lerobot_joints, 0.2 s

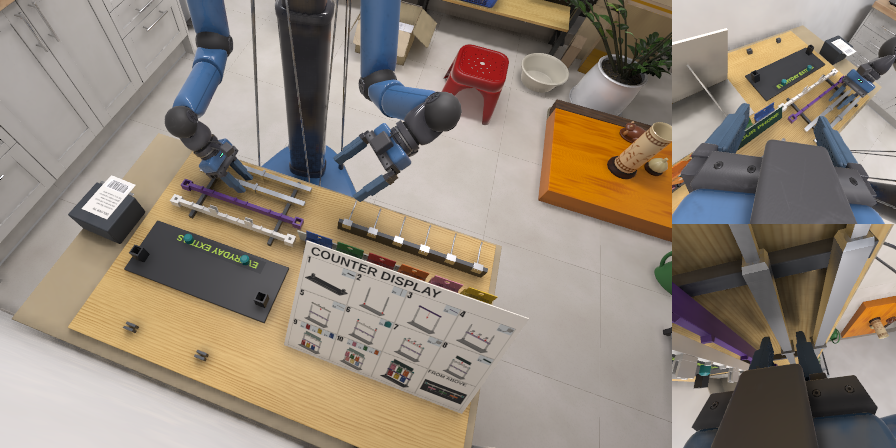R joints -6 -3 103 34 -89 108, 435 -56 895, 9 57 -82, -99 17 0, 34. L joints 29 9 118 60 -106 -56, 508 240 1111, 46 -69 -56, -83 -55 0, 94. Torso joints 762. Base. Camera 985 257 1763, -48 -4 -88, -18 98 5
{"right_j1.pos": -5.7, "right_j2.pos": -3.4, "right_j3.pos": 102.8, "right_j4.pos": 33.7, "right_j5.pos": -89.3, "right_j6.pos": 108.1, "right_grip.pos": 37, "left_j1.pos": 28.8, "left_j2.pos": 9.2, "left_j3.pos": 117.6, "left_j4.pos": 59.6, "left_j5.pos": -106.2, "left_j6.pos": -56.1, "left_grip.pos": 100, "t1.pos": 762.4, "forward.pos": 0.0, "left.pos": 0.0, "turn_left.pos": 0.0}

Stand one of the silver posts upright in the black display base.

{"right_j1.pos": -5.8, "right_j2.pos": -3.5, "right_j3.pos": 101.9, "right_j4.pos": 33.7, "right_j5.pos": -88.3, "right_j6.pos": 107.5, "right_grip.pos": 37, "left_j1.pos": 28.8, "left_j2.pos": 9.2, "left_j3.pos": 117.6, "left_j4.pos": 59.7, "left_j5.pos": -106.2, "left_j6.pos": -56.1, "left_grip.pos": 100, "t1.pos": 762.4, "forward.pos": 0.0, "left.pos": -0.1, "turn_left.pos": 0.0}
